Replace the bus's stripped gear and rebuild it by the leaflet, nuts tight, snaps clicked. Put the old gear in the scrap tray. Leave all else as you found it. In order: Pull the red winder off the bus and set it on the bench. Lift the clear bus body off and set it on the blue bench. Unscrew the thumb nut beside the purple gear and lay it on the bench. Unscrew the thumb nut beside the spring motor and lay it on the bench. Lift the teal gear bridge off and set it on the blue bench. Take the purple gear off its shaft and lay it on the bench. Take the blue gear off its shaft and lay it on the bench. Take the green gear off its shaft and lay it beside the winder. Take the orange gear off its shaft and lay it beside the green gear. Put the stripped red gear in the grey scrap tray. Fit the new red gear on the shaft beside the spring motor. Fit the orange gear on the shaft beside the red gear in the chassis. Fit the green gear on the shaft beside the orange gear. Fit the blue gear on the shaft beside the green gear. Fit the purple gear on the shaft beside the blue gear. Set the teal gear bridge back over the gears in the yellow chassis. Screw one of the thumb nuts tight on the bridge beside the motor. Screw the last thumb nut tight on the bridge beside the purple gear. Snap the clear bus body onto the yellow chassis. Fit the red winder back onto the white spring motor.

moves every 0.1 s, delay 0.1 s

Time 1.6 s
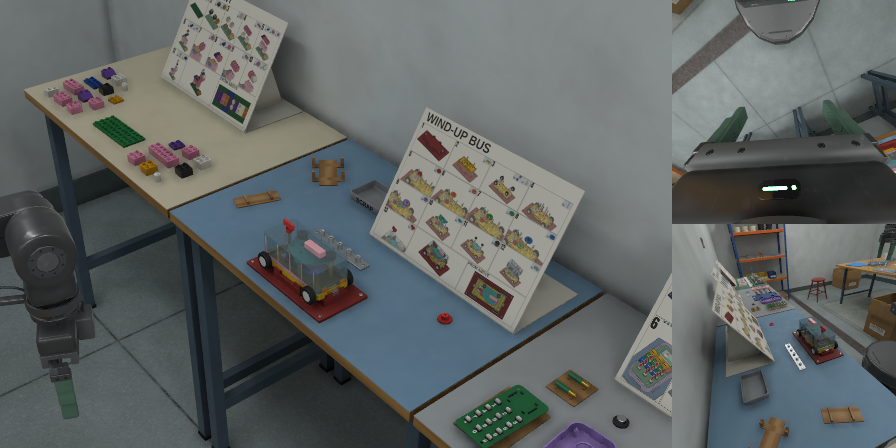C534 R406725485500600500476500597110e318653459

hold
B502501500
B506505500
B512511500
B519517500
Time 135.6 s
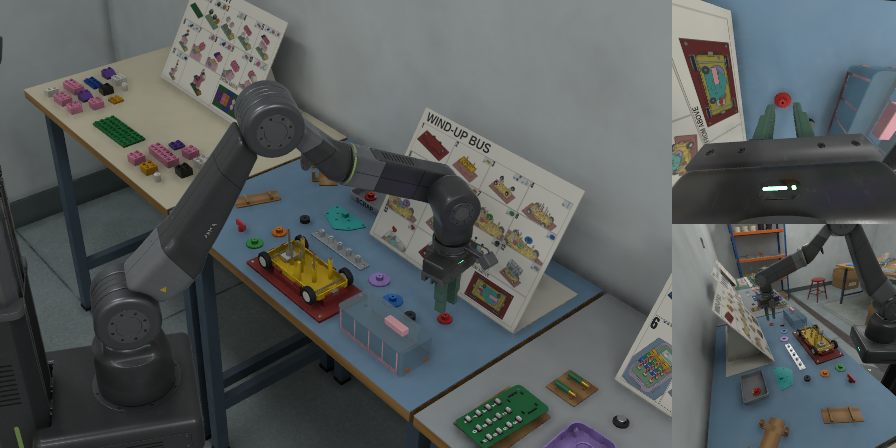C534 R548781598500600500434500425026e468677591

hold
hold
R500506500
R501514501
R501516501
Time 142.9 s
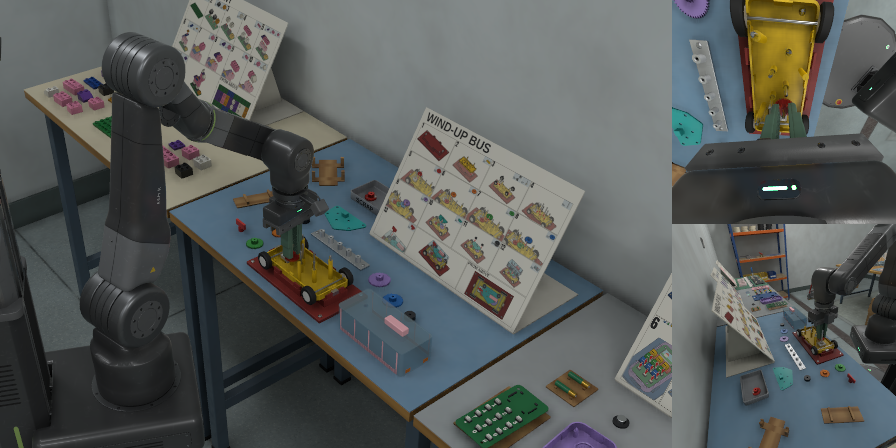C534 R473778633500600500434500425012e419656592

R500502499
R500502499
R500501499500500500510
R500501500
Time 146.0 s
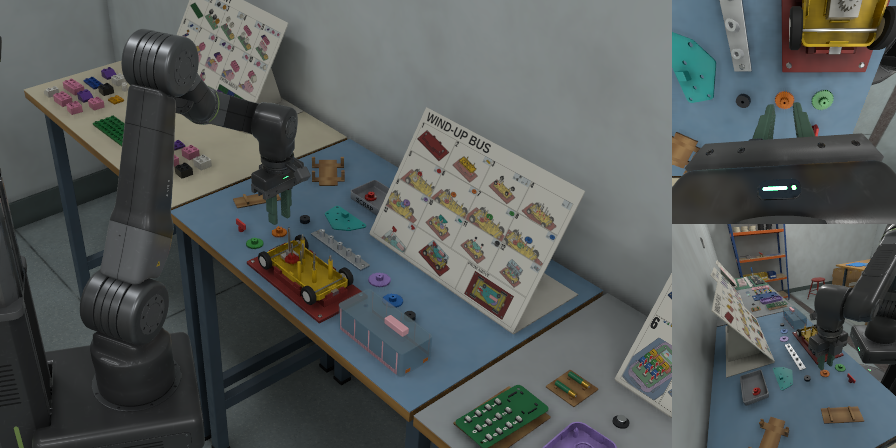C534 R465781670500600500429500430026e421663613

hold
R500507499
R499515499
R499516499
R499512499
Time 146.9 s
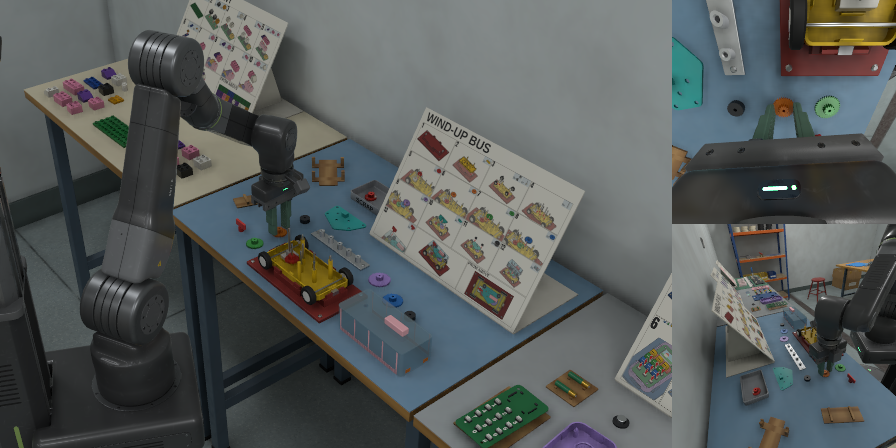C534 R464788670500600500429500430026e423665617

R500500499500500500474
hold
hold
hold
hold
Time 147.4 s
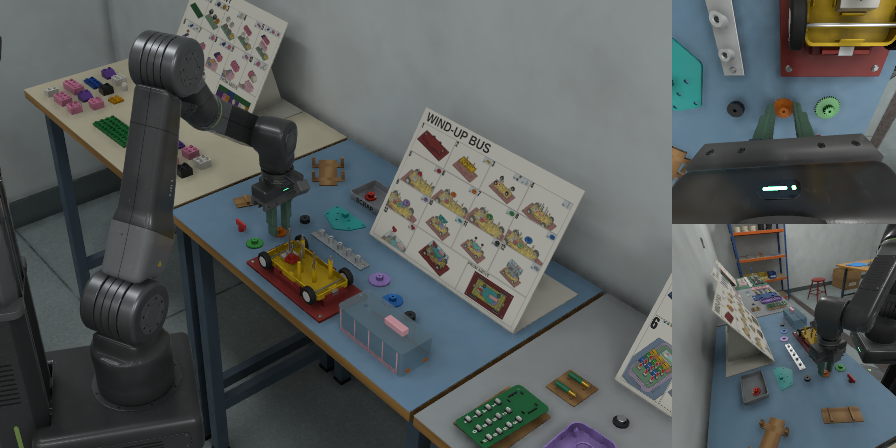C534 R464789670500600500429500430024e423665618

hold
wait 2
R500489499
R500476499
R500460499
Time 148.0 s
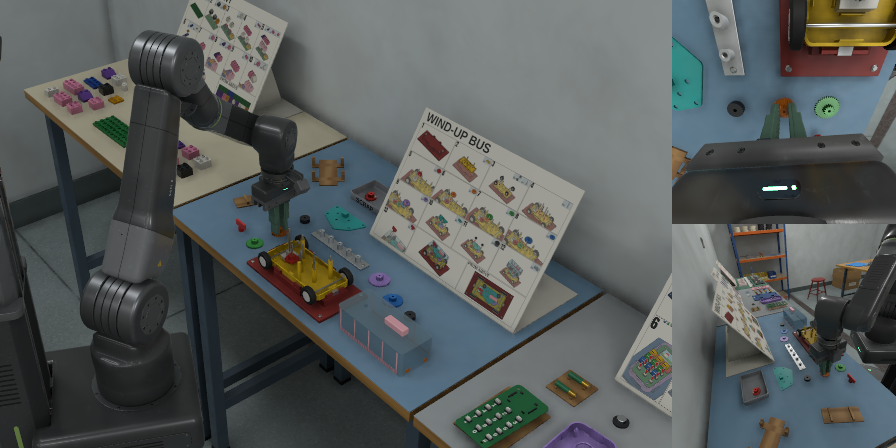C534 R464787670500600500429500430012e423665617

R501449496
R505448486
R509456474
R515472460
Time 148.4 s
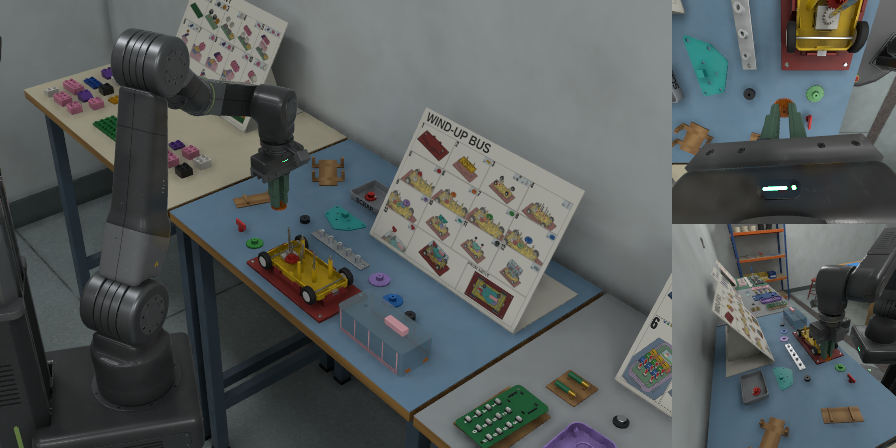C534 R465768668500600501429500430012e418659605

R519487450
R521496446
R521499447
R517501457
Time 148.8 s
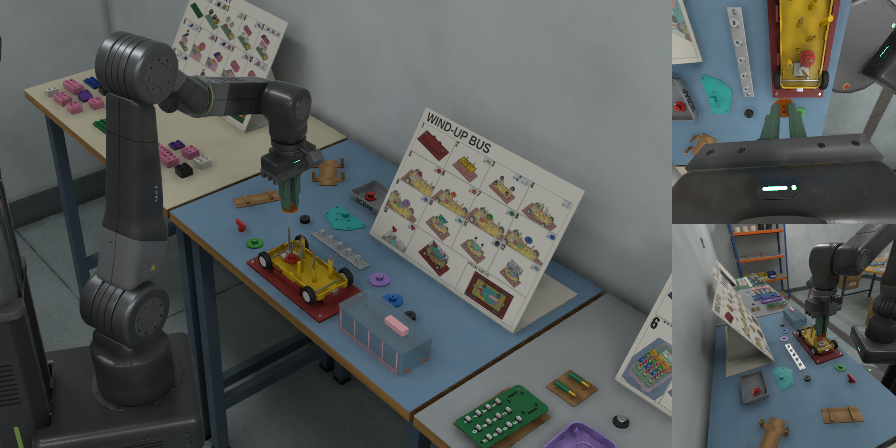C534 R473760649500600501429500430012e416656592

R512503469
R507509480
R504516487
R502518494
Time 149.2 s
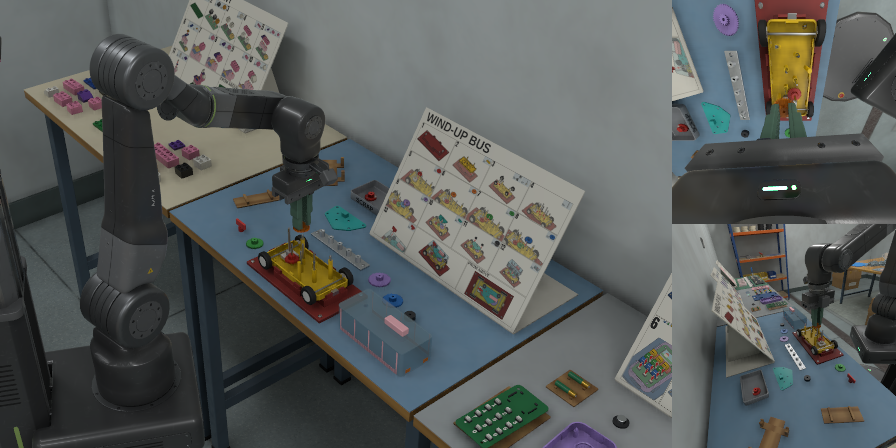C534 R479762635500600501429500430012e416655587

R501514498
R500507500
hold
hold
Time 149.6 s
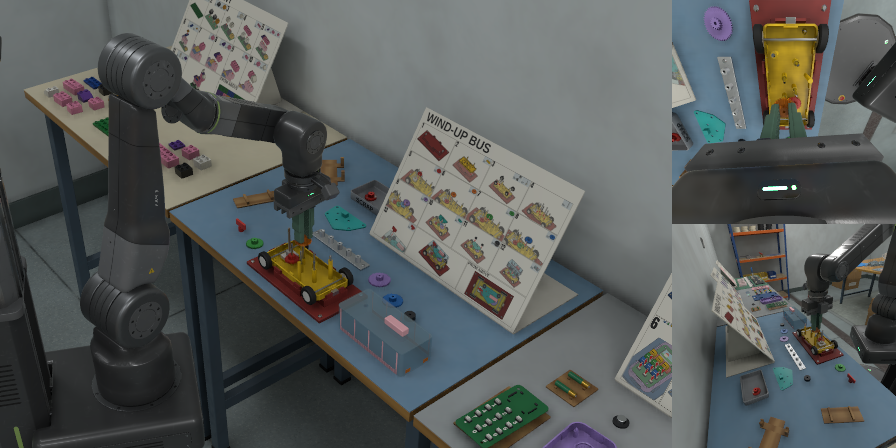C534 R479768633500600500429500430012e418655589

R500500499
hold
R500502499
R499504500
R499505500
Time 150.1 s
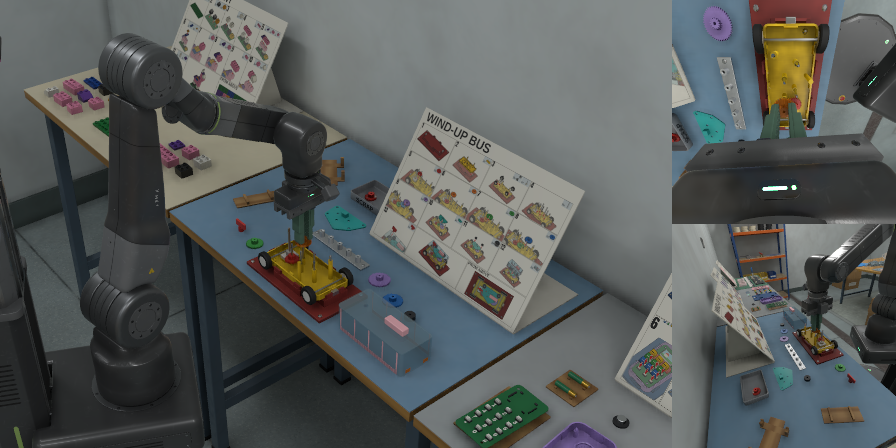C534 R479768633500600500429500430012e418656589

R499505499
R500505499
R500505499
R500505500
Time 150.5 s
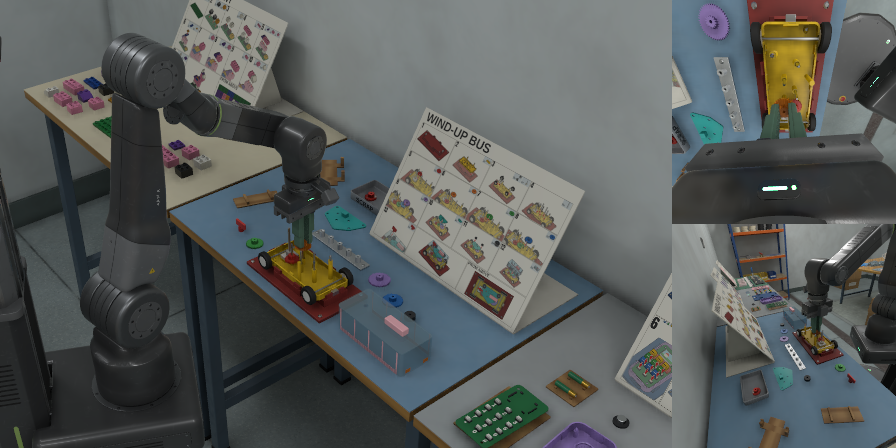C534 R479771633500600500429500430012e419656590

R500505500
R500505499
R500505499
R499505499
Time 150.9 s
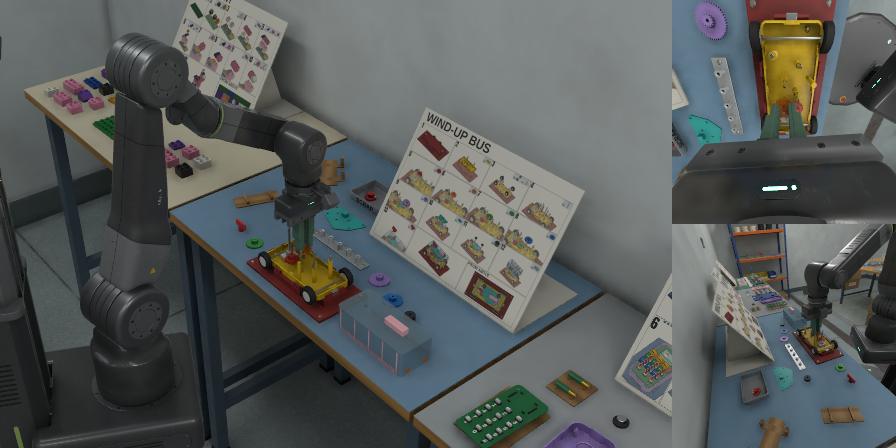C534 R479773633500600500429500430012e420656592

R499505500
R500504500
R500505499
R500505499
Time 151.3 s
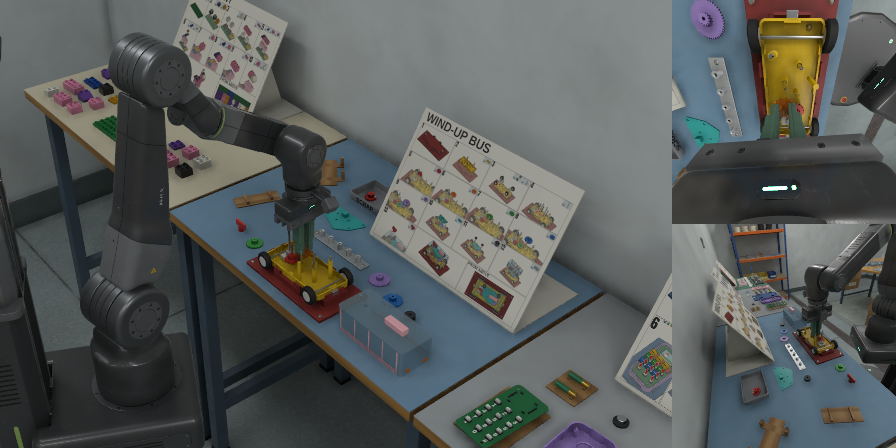C534 R479775633500600500429500430012e421657593

R500505499
R500504499
R500503499
hold
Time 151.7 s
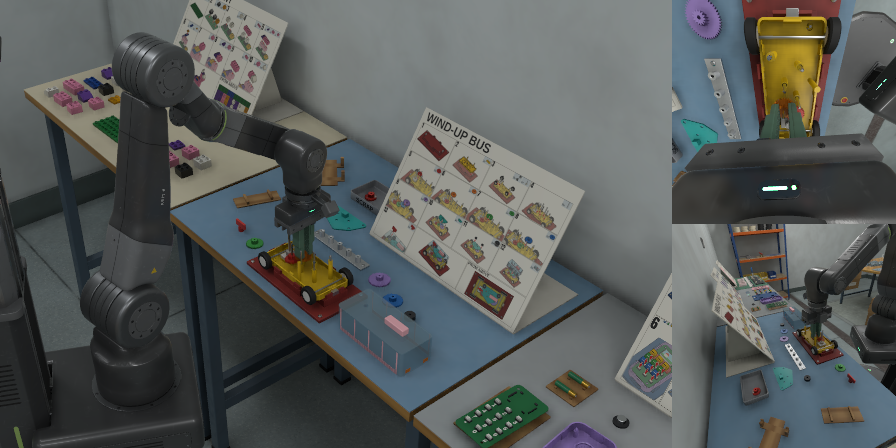C534 R479777633500600500429500430012e422657594

R500501500500500499510
R500501500500500499509
hold
hold
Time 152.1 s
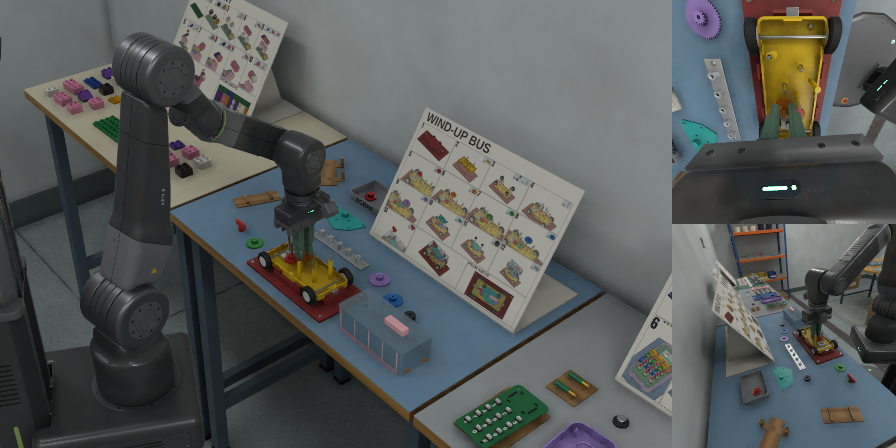C534 R479778633500600500429500430012e422657594

hold
hold
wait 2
R499490499
R499479499
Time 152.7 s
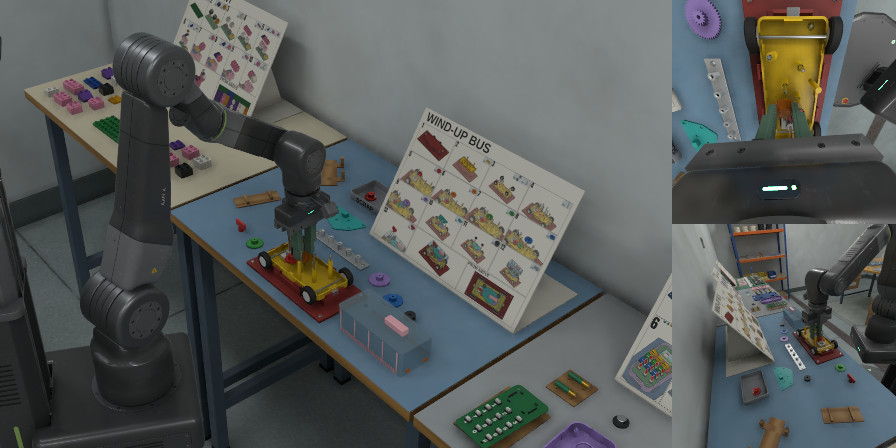C534 R479778633501600500429500430021e422657594

R499466499500500501500
R499459501500500501505
R493463506500501500500
R485474513499502500500
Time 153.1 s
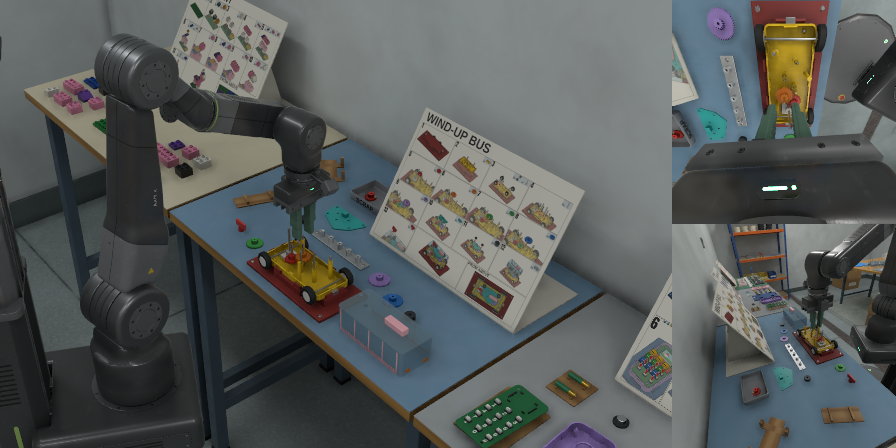C534 R479763634500600500429500430021e417655588

R475487523499504500500
R468496532500506500500
R461500537500506500500
R460503538501506501500
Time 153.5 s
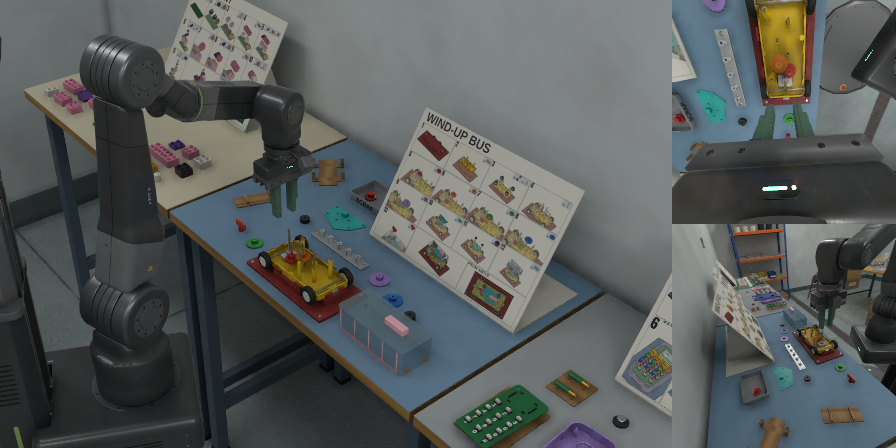C534 R467758645501600499424500435026e412654586

R463514535501506501500
R470527528500505500500
R481541518500503500500
R491547508501502501500
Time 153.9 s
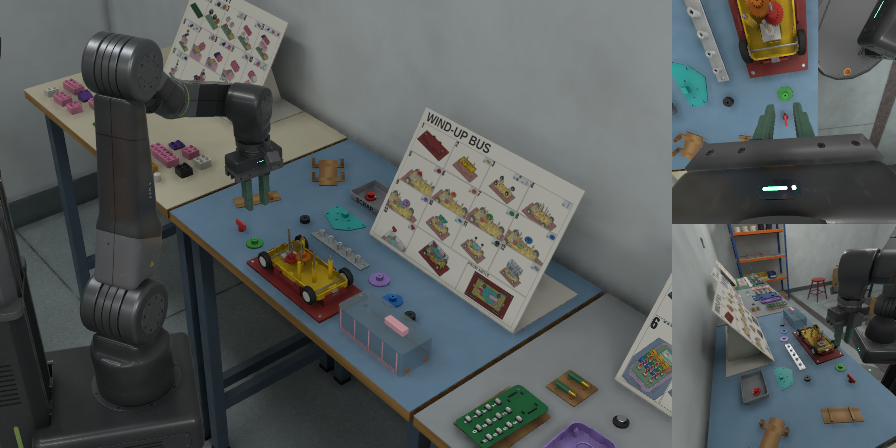C534 R453766658501600499419500441026e411655593

R498539501
R500526499
R500513499
hold
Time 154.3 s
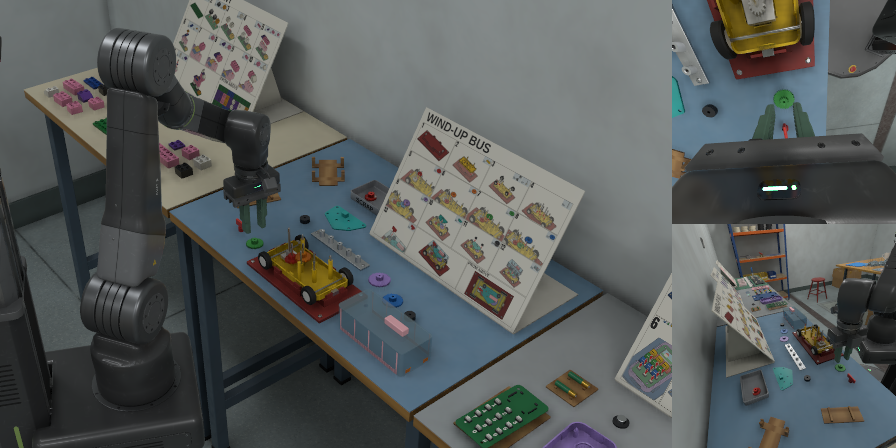C534 R452781660500600500419500442026e414658603

R500500499
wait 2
R500507499
R500515499
R500516500
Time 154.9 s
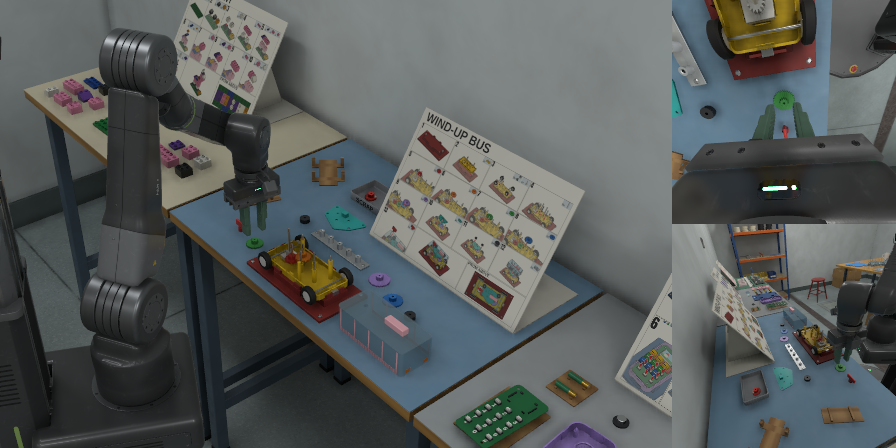C534 R452782660500600500419500442026e414659605

R500512500
R499507499
R500504499
R500501499
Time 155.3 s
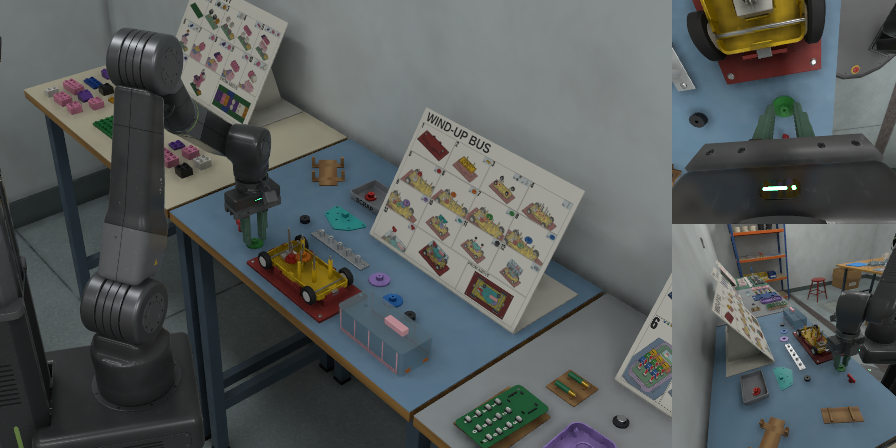C534 R452788660500600500419500442026e416661609

hold
R500499499500500500474
R500499499
hold
hold
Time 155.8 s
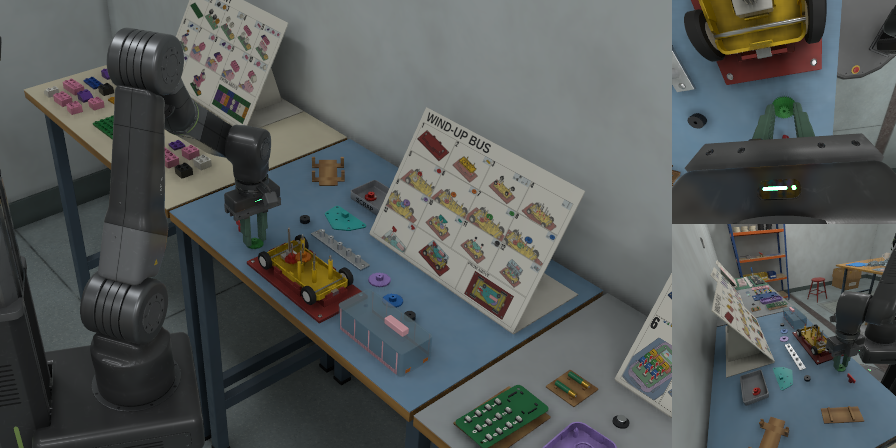C534 R452788660500600500419500442020e416661609

hold
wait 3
R500489499
R500476499
R500459498
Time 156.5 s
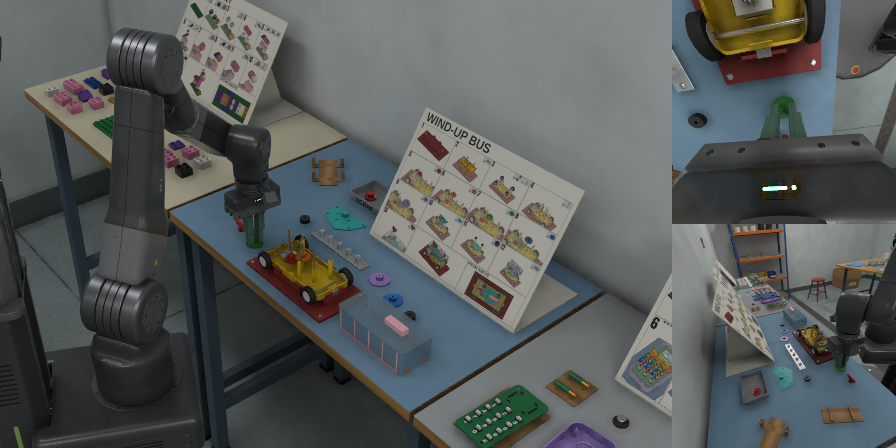C534 R452787660500600500419500442012e416660608

R502448497
R509447487
R518456477
R528473465500500500500
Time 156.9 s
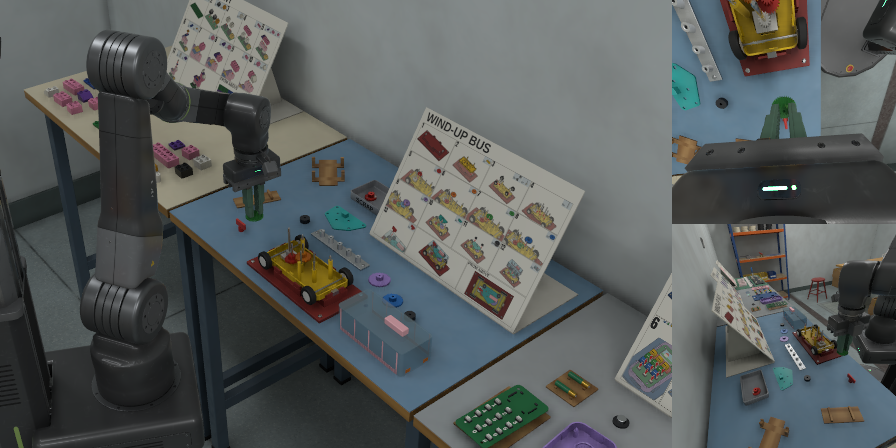C534 R453767658500600500419500442012e411656594

R535489456
R538497452
R538500453
R531501462
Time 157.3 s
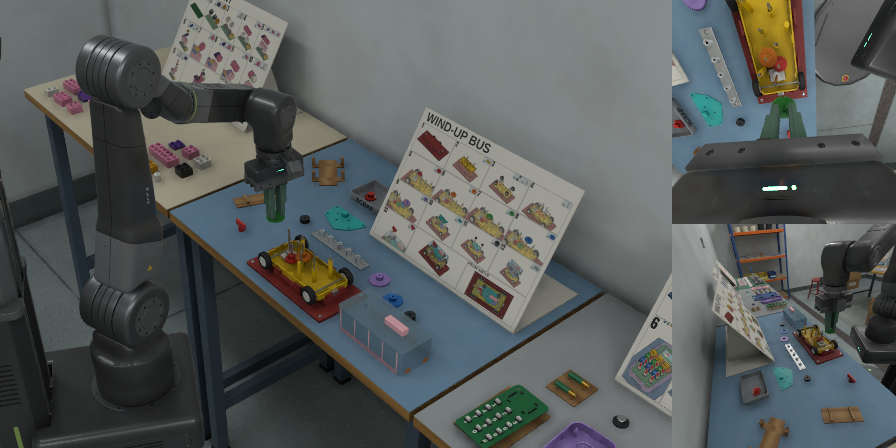C534 R467760641499600501419500442012e411654584

R522503472
R514509482
R508516488
R504518494
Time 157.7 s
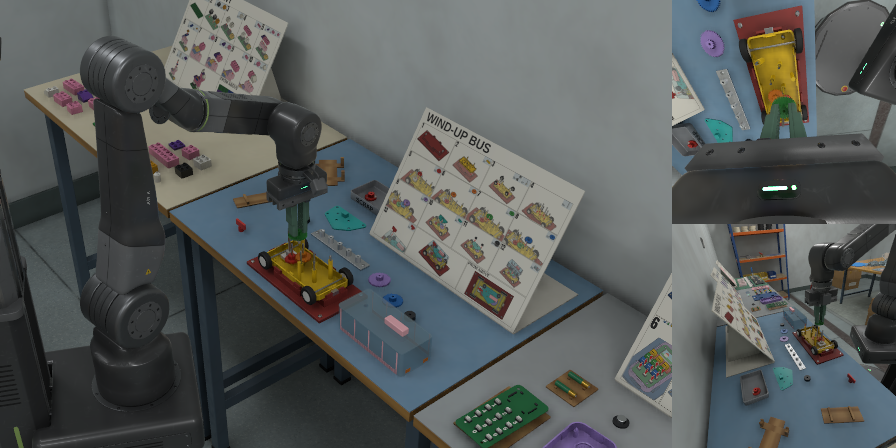C534 R477762628500600500419500442012e413654583

R501515498
R500508500
hold
hold
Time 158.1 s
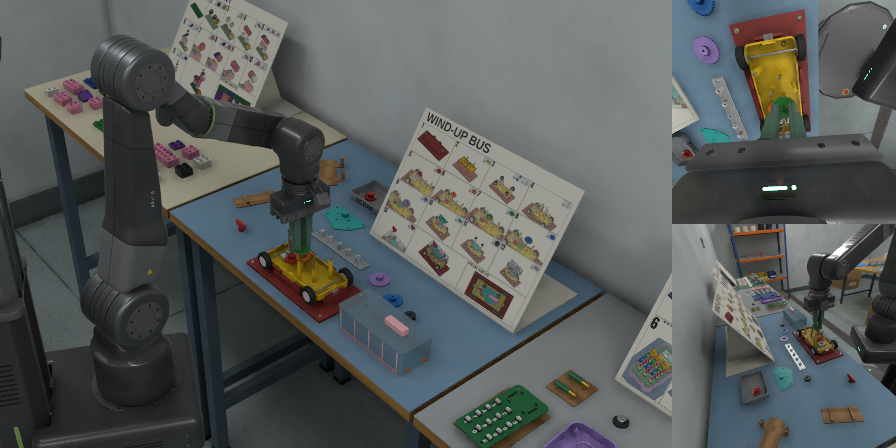C534 R478768627500600500419500442012e416655586

hold
R500501500
R499504500
R499505499
R500505499
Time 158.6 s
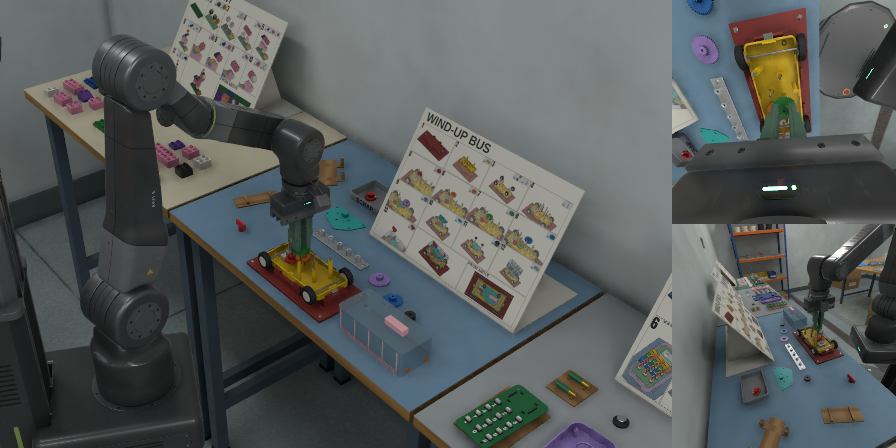C534 R478769627500600500419500442012e416655586

R500505500
R500505500
R500504499
R500505499
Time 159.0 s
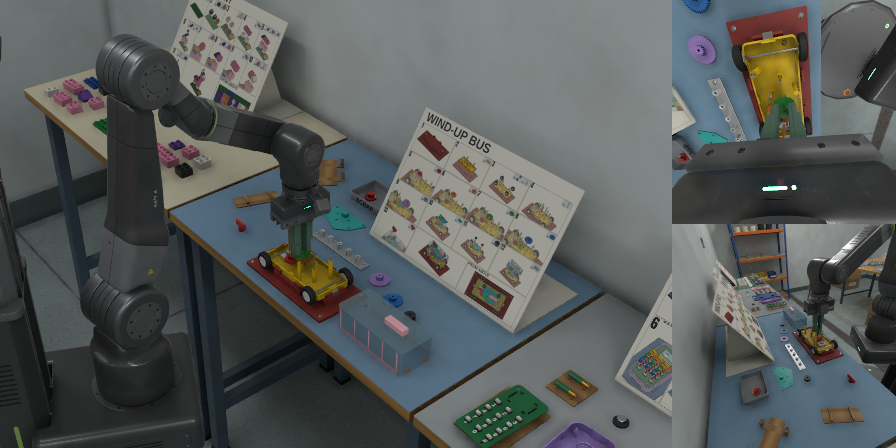C534 R478771627500600500419500442012e417655587

R499505499
R499505500
R500505500
R500505500
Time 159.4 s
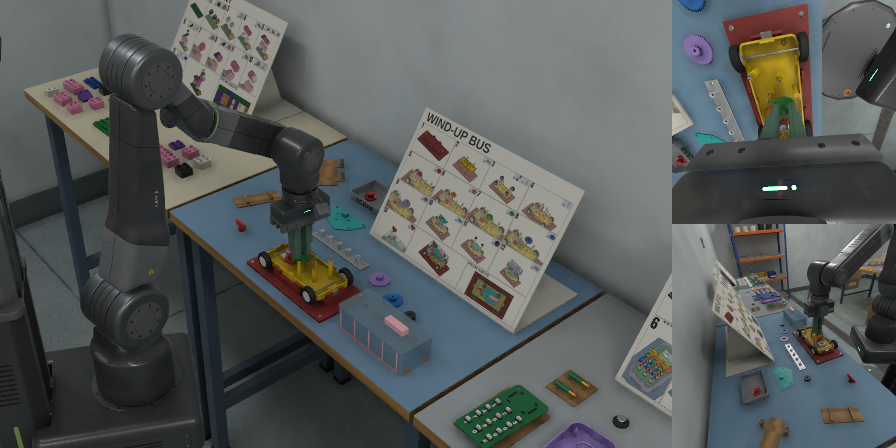C534 R478773627500600500419500442012e418655588

R500505499
R500505499
R500504499
R500502500
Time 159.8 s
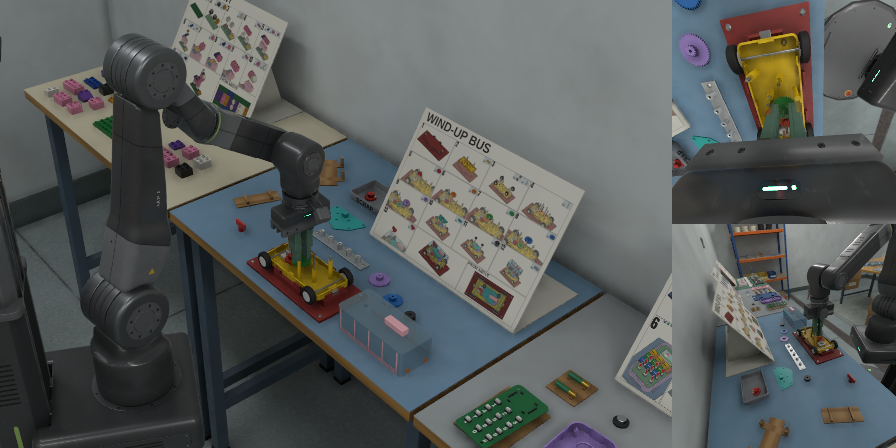C534 R478776627500600500419500442012e420656590

R500501500
R500501499500500500510
R500501499500500500509
hold
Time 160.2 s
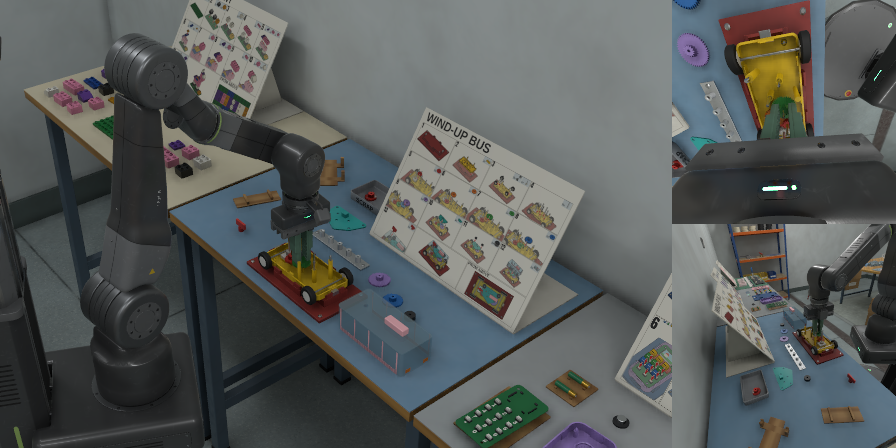C534 R478776627500600500419500442012e420656590

hold
hold
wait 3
R499491500
R500481500
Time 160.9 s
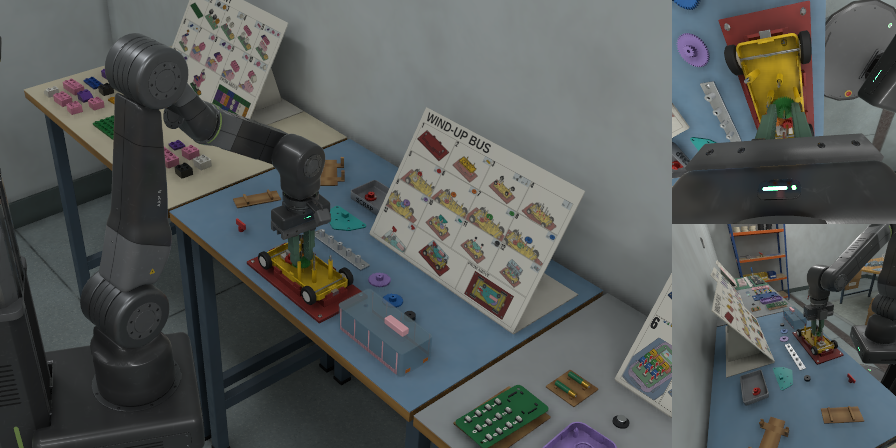C534 R478776627500600500419500442021e420656590

R503473498
R507471496500499499505
R517478494
R528488490500498500500
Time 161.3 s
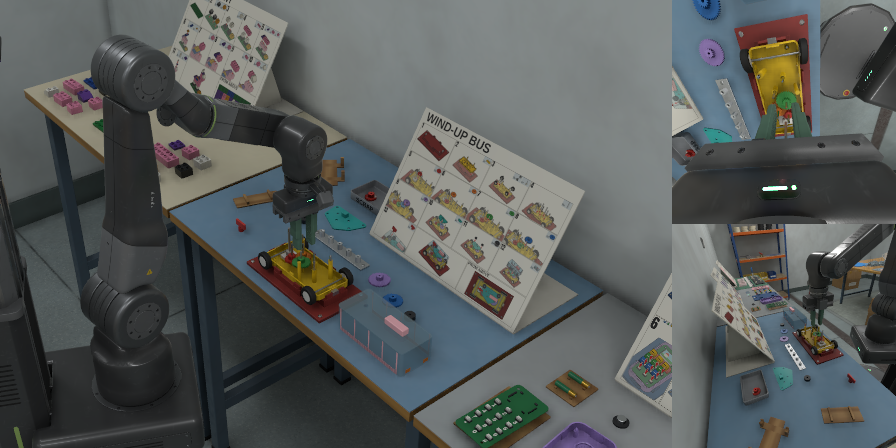C534 R481765626501600500419501441021e416655585

R542496486500496501500
R550499483500495500500
R555500481500495500500
R555501481500495500500
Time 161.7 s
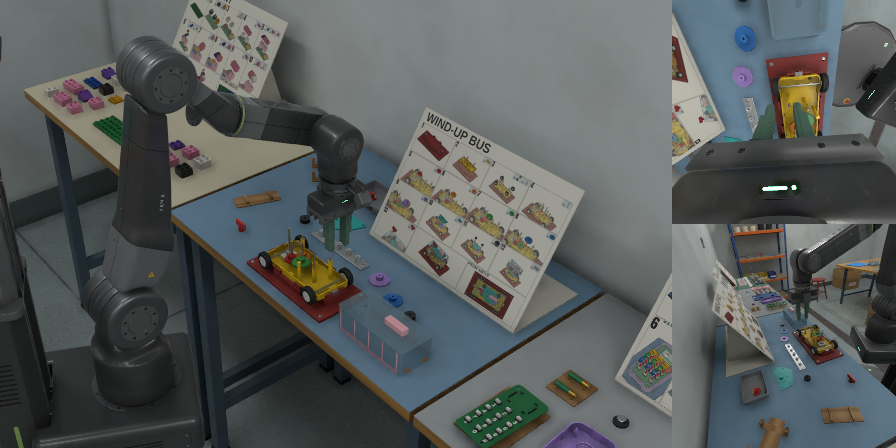C534 R499763620500600500423500437026e424656588

R552506482500496499500
R546514484500496499500
R533528488500497499500
R521538493499498499500
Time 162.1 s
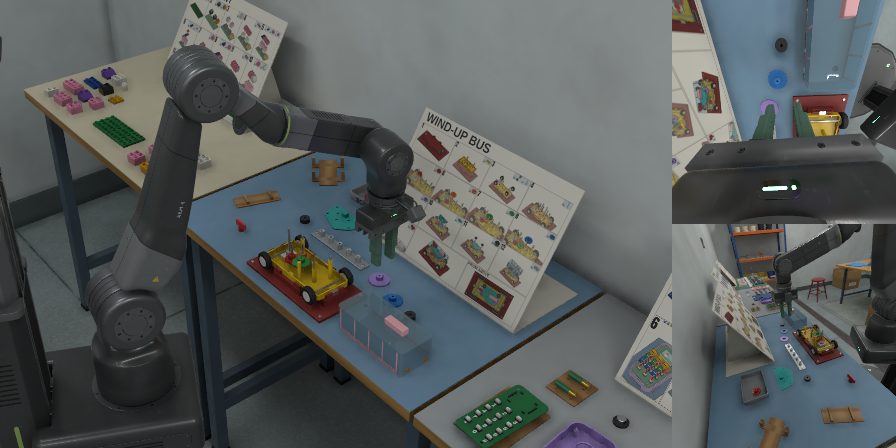C534 R520768613500600501427500432026e441662592

R509534497
R502524499
R498512499
R499504500
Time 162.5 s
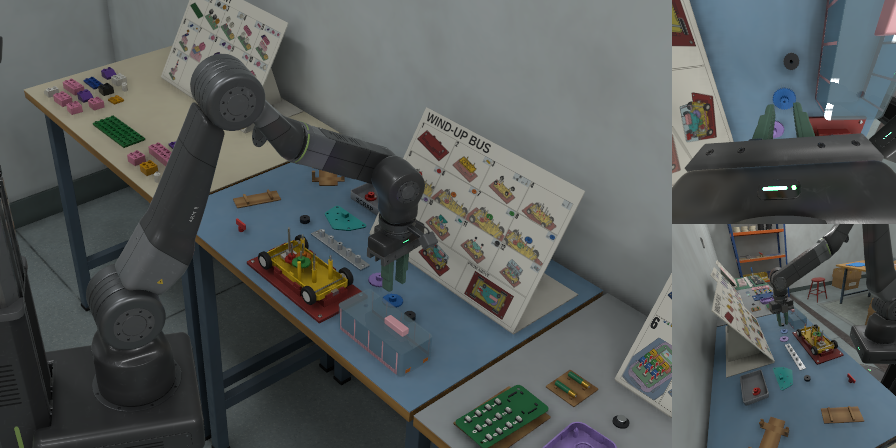C534 R524781612500600500428500431026e451667595

hold
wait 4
R498499499
hold
hold
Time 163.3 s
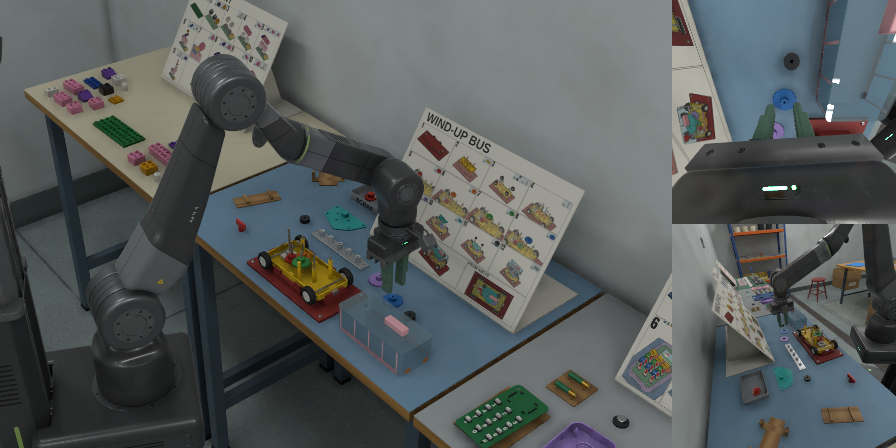C534 R524781612500600500428500431026e451668595

hold
R499507500
R499515499501500500500
R499516499
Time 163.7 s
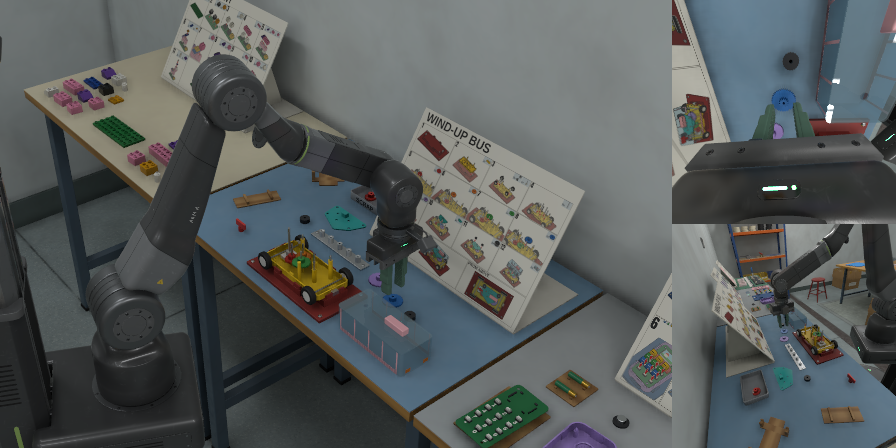C534 R524783612500600500428500431026e451668596

R499512499
R499507500
R499503500
hold
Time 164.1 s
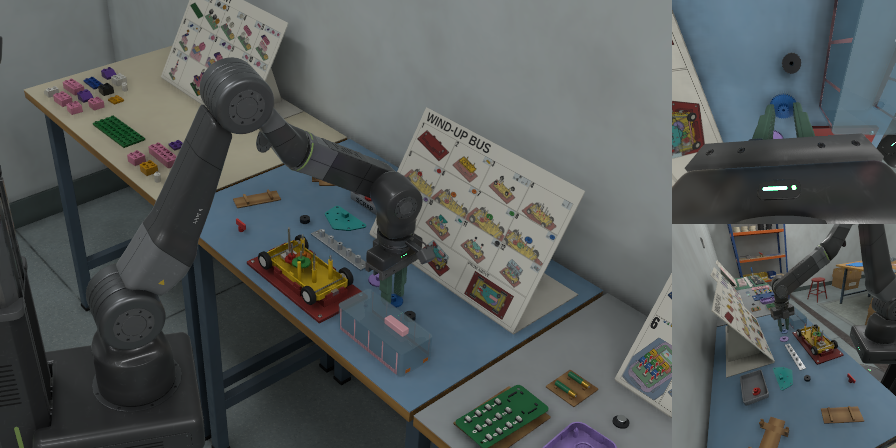C534 R524788612500600500428500431026e454670597

R499500499500500500474
hold
hold
hold
hold
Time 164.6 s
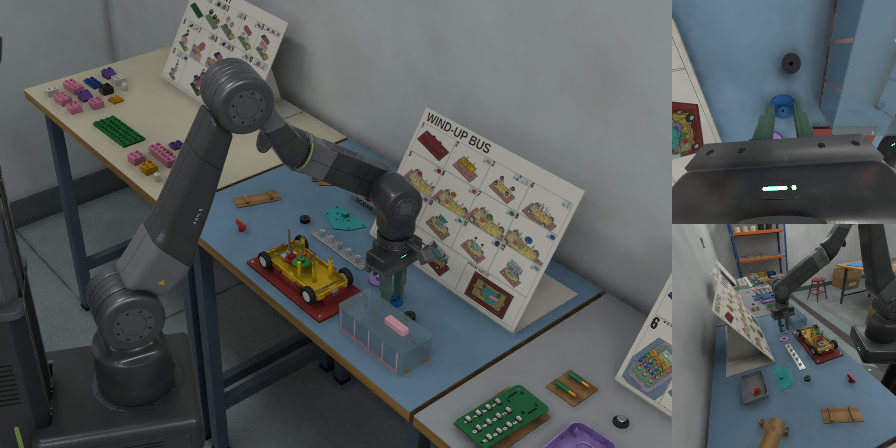C534 R524788612500600500428500431022e454670597

hold
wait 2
R499489500
R499476500
R498459500
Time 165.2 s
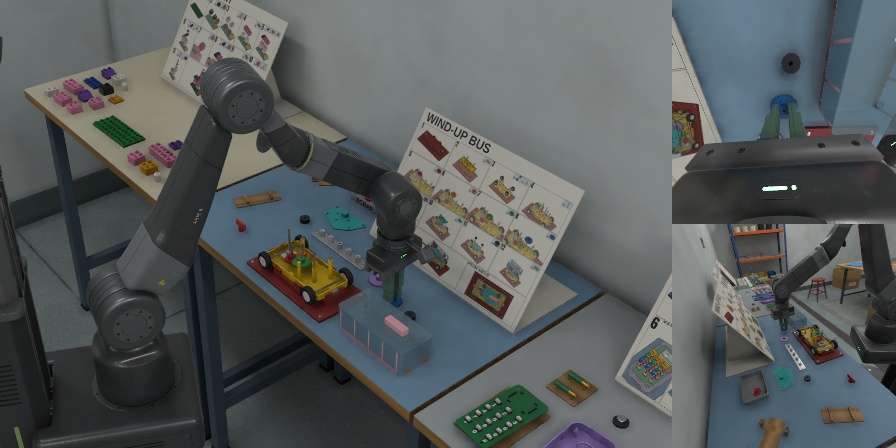C534 R524787612500600500428500431012e454669596

R495448501
R483449505
R470459510
R456476516
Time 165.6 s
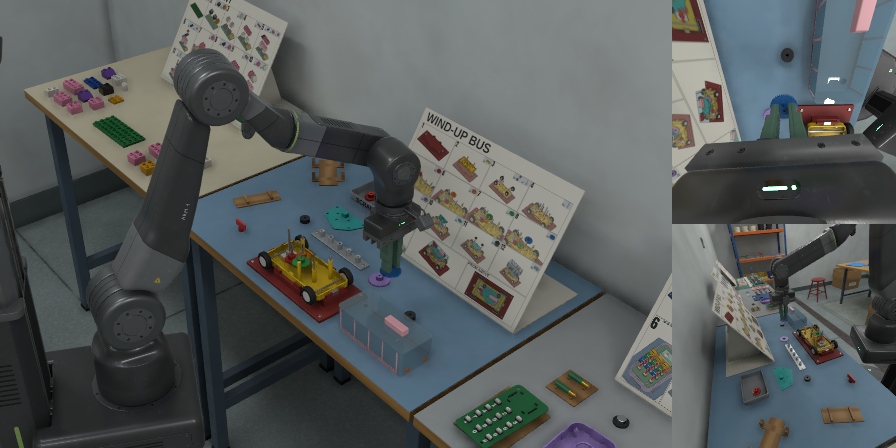C534 R521768613501600501428501431012e443663592

R447490519
R444497520
R447499519
R458500515
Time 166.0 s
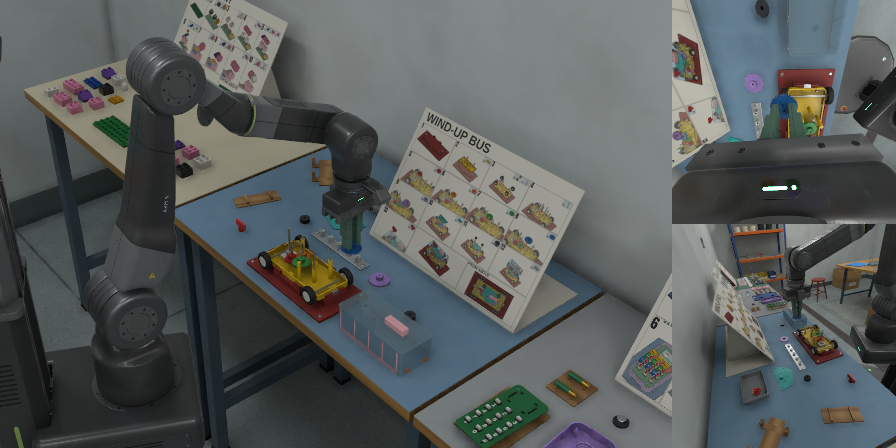C534 R500761621501600500428501431012e426657588

R471502511
R481507507
R488512504
R494514502
